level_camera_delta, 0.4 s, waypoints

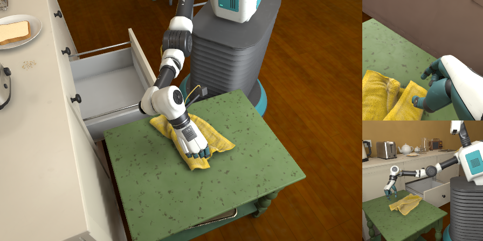R 64 747 448, 19 96 18, 50 6 -87, 25, tips 15 19 124, 15 75 125, 7 43 74, -10 40 66, -22 39 59. Camera 1383, 0 80 60, 100 0 0

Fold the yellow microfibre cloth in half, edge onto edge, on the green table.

R499532498500500500500t500499500i500500500m500500500r500500500l500500500
